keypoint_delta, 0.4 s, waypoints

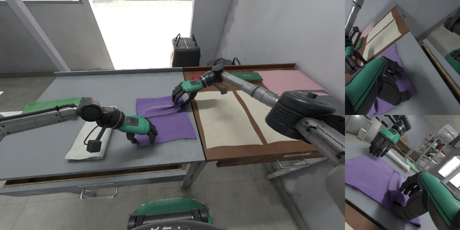R 44 434 432, -43 89 -13, -86 -45 -24, 35, tips 16 21 124, 21 72 125, 4 71 125, -12 71 121, -27 73 109. L -106 439 224, 3 100 0, -99 3 -16, 36, tips 15 -21 124, 21 -73 126, 4 -73 125, -13 -73 122, -28 -75 109. Base. Head -5 42. Camera 1265, 1 77 63, 100 -1 0

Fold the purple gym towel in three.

R504502502489495497512507504t499507500i500493500m500492500r500492500l499492500 L500500500496500500505499501t500500500i500500500m500500500r500500500l500501500 E500501
